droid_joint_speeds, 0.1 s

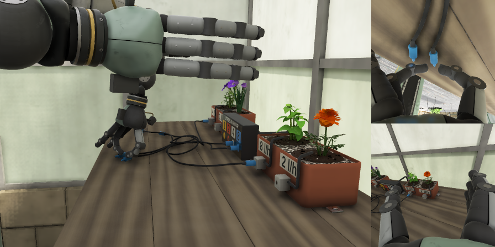R joints -23 13 50 142 -63 1 144, 448 -302 1114, 89 44 -7, 44 -90 -5, 126, tips 0 -75 145, 23 74 147, 0 74 147, -23 74 147. L joints 83 46 -118 131 -60 -9 -55, 268 155 837, -24 -16 -96, 71 -70 -6, 17, tips 0 18 129, 23 -103 129, 0 -16 130, -23 -101 131. Torso joints 773. Base. Camera 387 -726 1099, 7 98 -19, 100 -7 0

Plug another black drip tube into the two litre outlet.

[0.00, 0.00, 0.00, 0.00, 0.00, 0.00, 0.00, 0.00, 0.000, 0.000, 0.000, 0.000, 0.000, 0.000, 0.000, 0.000, 0.000, 0.000, 0.000, 0.000, -0.12, 0.00, -0.04, -0.13, 0.08, -0.07, -0.15, 0.86, 0.000, 0.000, 0.000, 0.000, 0.000, 0.000, 0.000, 0.000, 0.000, 0.000, 0.000, 0.000, 0.001, 0.000, 0.000, 0.00]
